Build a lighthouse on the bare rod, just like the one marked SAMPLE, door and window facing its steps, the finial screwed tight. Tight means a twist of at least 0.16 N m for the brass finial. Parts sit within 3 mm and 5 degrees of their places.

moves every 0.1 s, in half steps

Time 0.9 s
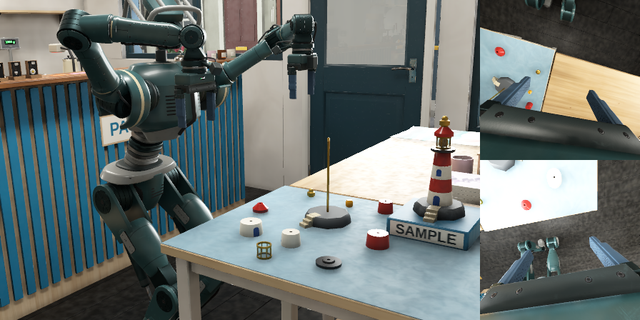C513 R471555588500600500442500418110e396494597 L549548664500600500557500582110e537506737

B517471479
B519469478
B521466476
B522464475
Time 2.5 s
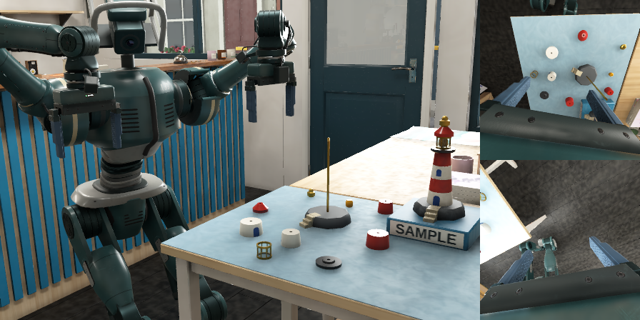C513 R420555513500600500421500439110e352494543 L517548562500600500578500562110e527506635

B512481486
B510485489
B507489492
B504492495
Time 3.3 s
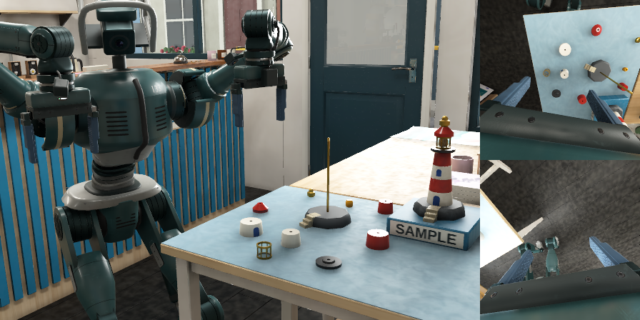C513 R412555504500600500419500442110e345494537 L511548550500600500581500559110e524506622

hold
hold
hold
E504501
E523505
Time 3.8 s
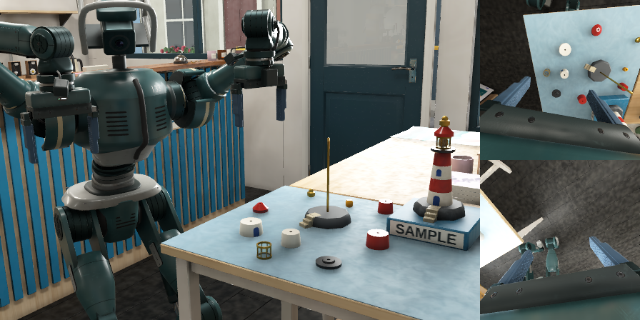C513 R412555504500600500419500442110e345494537 L511548549500600500581500559110e524506622

E553512
E587519
E614525
E626527
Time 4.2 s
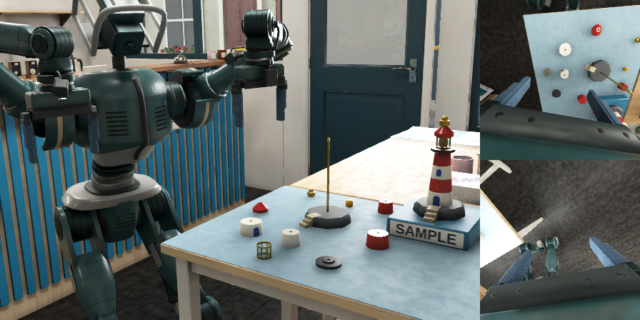C513 R412555504500600500419500442110e345494537 L511548549500600500581500559110e524506622

E622526
E600522
E566514
hold
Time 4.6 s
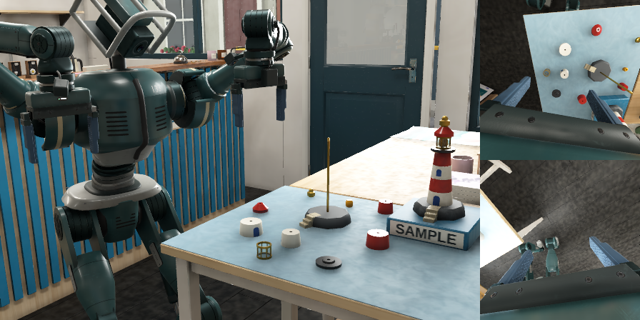C513 R412555504500600500419500442110e345494537 L511548549500600500581500559110e524506622

hold
hold
hold
hold
hold
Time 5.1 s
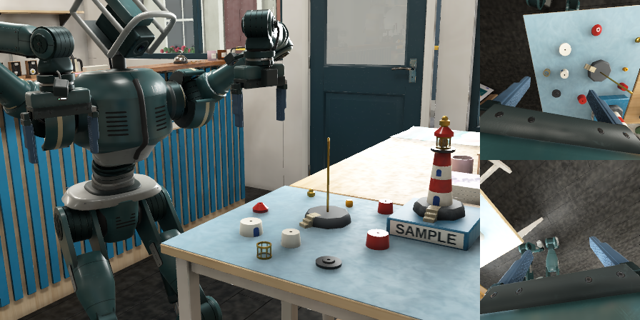C513 R412555504500600500419500442110e345494537 L511548549500600500581500559110e524506622

L497512504505506504468
L495528507511514508500
L494552510519524510500
L490572516527532513500
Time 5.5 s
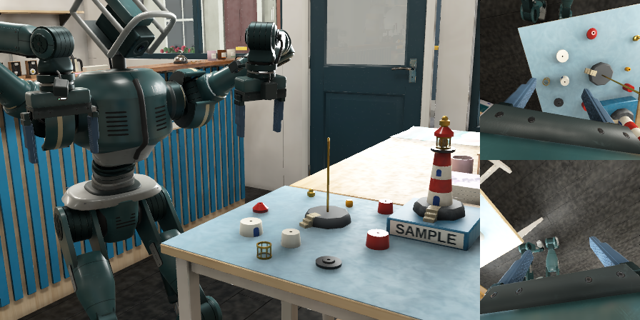C513 R412555504500600500419500442110e345494537 L510557551494599511588500547084e525510619

L488588520535540516500
L487596523540544516500e489552445
L486602525542546512500e479552439
L486602525545548508500e464544435
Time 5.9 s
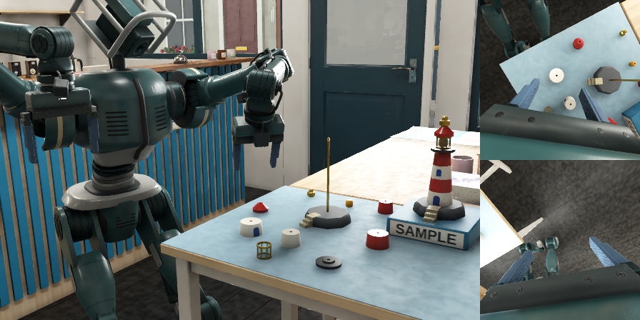C513 R412555504500600500419500442110e345494537 L507576556492592539598500520078e523522608

L488600524545548504500e455548431
L489596522543546500500e453560434
L492588520538542496500e455564444
L493574517533536494500e456556455
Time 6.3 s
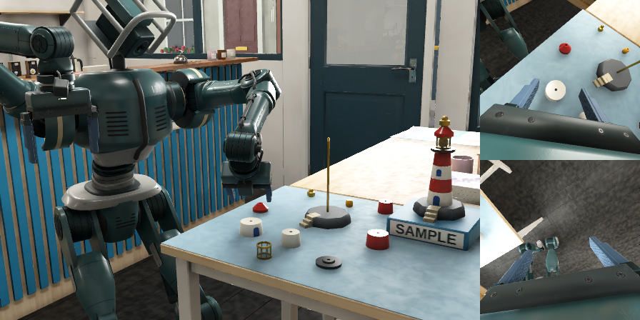C513 R412555504500600500419500442110e345494537 L505599561513572568598500482078e513534594

L495552512522526495500
L497534506513518495500
L497518504
L498506501502502499500
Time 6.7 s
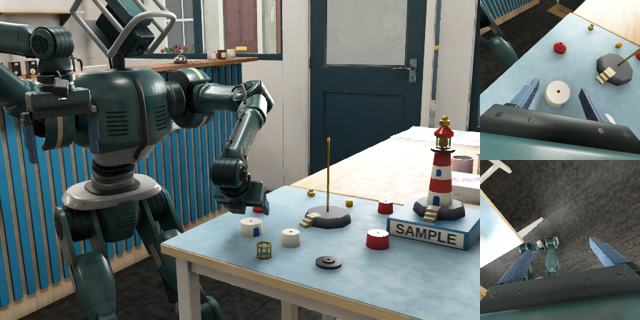C513 R412555504500600500419500442110e345494537 L504605562522565573596500471078e508541589

L500500500
hold
L501502502
L504512507
L506526511499500498500
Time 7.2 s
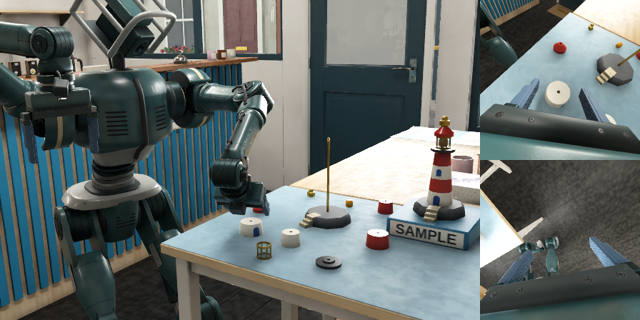C513 R412555504500600500419500442110e345494537 L504606563522565573596500471078e508541590

L506538511
L505542509
L503538505
L501530502
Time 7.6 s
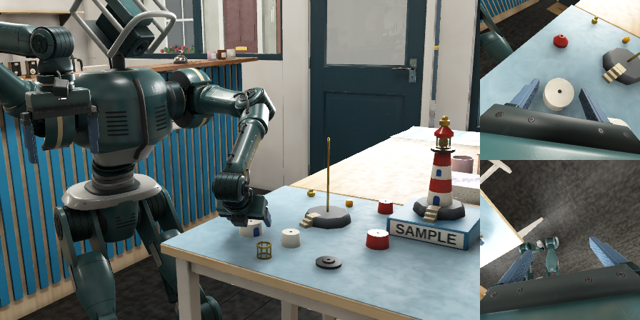C513 R412555504500600500419500442110e345494537 L505615565523565573596499471078e509546590

L499518498
hold
L500500500
hold
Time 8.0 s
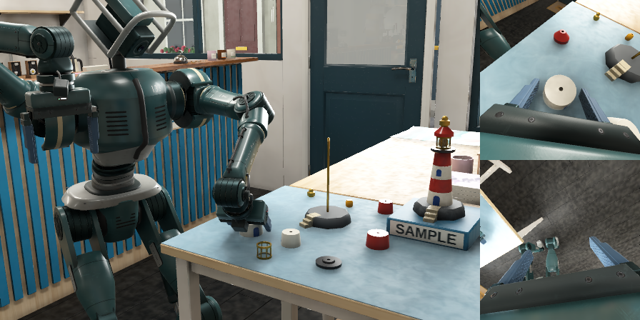C513 R412555504500600500419500442110e345494537 L505617565523565573596499471078e508548590

L500500500500500500460
L500500500500500500460
L500500500500500500460
L500500500500500500460
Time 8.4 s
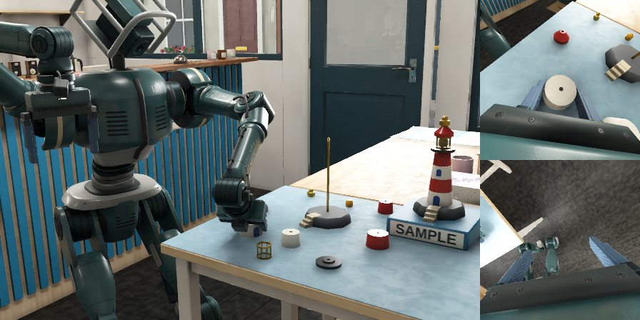C513 R412555504500600500419500442110e345494537 L505617565523565573596499471056e508548590

L500500500500500500490
L500500500500500500490
L500498500500500500490
L500486500500504500500e500482500
L503468501500508500500
